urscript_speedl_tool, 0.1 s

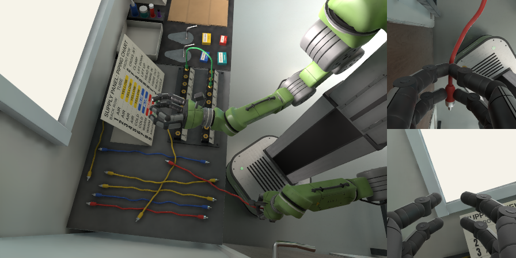R -100 640 336, -98 -18 8, 3 29 96, 23, tips 19 -19 146, 18 19 147, -18 19 147, -18 -19 146. L 292 929 69, -4 100 0, 10 0 100, 0, tips 18 1 145, 18 -7 147, -18 -12 146, -18 9 145. Base. Camera 1776, 3 92 39, 100 -3 0

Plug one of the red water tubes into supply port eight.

speedl(in_tool([-0.176, -0.110, -0.005, 0.52, -0.12, -0.31]), a=5) # right
rq_move(209) # right
set_thumb([0.000, 0.000, 0.000]) # right
set_index([0.000, 0.000, 0.000]) # right
set_middle([0.000, 0.000, 0.000]) # right
set_ring([0.000, 0.000, 0.000]) # right
speedl(in_tool([0.000, 0.000, 0.000, 0.00, 0.00, 0.00]), a=5) # left
rq_move(255) # left
set_thumb([0.000, 0.000, 0.000]) # left
set_index([0.000, 0.000, 0.000]) # left
set_middle([0.000, 0.000, 0.000]) # left
set_ring([0.000, 0.000, 0.000]) # left
set_base([0.000, 0.000, 0.00])
